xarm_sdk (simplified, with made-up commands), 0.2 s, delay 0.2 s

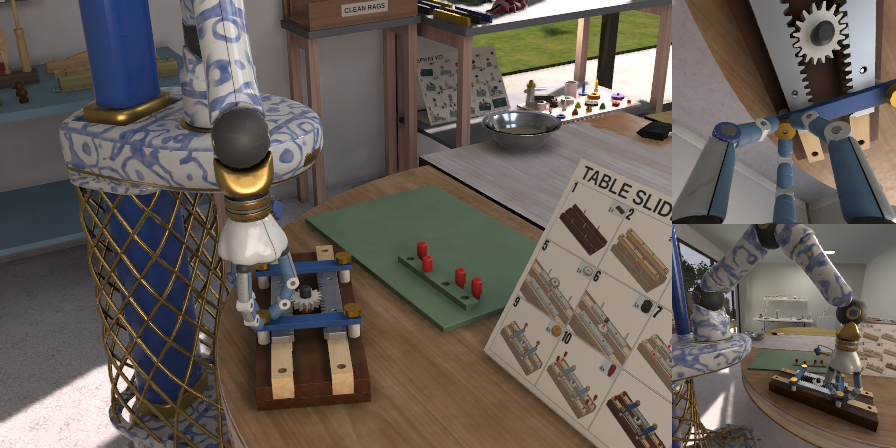R 383 -405 844, 2 0 -100, 95 -32 2, 18, tips 0 -15 145, 16 6 146, -15 11 146. Base. Camera 937 -1207 1426, -43 80 -42, 89 45 -4
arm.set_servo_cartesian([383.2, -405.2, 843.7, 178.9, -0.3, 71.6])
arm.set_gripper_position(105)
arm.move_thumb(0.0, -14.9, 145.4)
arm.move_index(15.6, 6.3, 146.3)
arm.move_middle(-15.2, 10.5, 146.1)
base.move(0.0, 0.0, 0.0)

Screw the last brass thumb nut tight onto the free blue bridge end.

arm.set_servo_cartesian([381.8, -405.7, 843.5, 179.6, -0.4, 23.0])
arm.set_gripper_position(17)
arm.move_thumb(0.0, -2.2, 139.1)
arm.move_index(-5.4, 0.3, 135.3)
arm.move_middle(1.8, -2.5, 136.1)
base.move(0.0, -0.1, 0.0)
